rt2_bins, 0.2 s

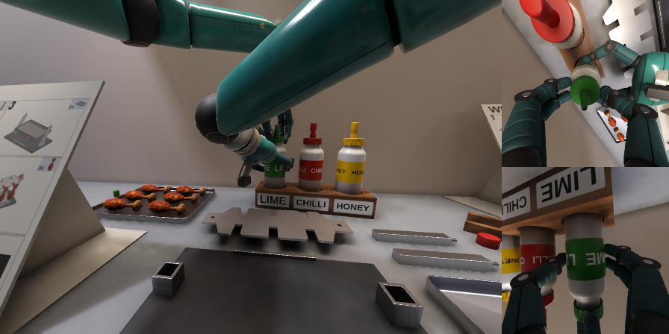R 571 270 106, 89 8 -46, -8 100 2, 50, tips 0 -34 145, 12 34 146, -12 34 147. L 580 271 182, 0 0 -100, -100 3 0, 41, tips 0 31 145, 12 -28 146, -12 -28 146. Base. Head 37 11. Camera 180 56 190, 79 59 -19, 60 -80 0

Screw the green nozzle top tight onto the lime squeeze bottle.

0 128 128 128 128 128 128 183 128 128 128 128 128 128 128 128 128 127 128 128 128 128 212 163 128 128 128 128 128 128 128 128 128 128 128 128 128 128
